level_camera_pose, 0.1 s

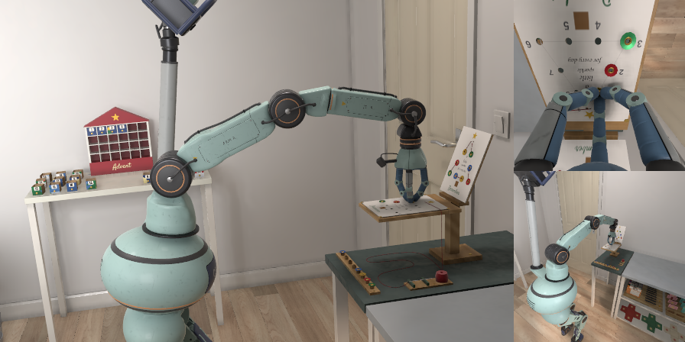R 414 522 1693, 0 100 0, 35 0 94, 4, tips 0 -10 146, 9 5 146, -9 5 145. Base. Camera 1517, -2 24 97, 100 7 0
R603631673500600500535500594004t500500500i500500500m500500500 B500500500

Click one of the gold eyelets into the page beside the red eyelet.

R603634673500600500535501594000t500507497i491494495m508495496
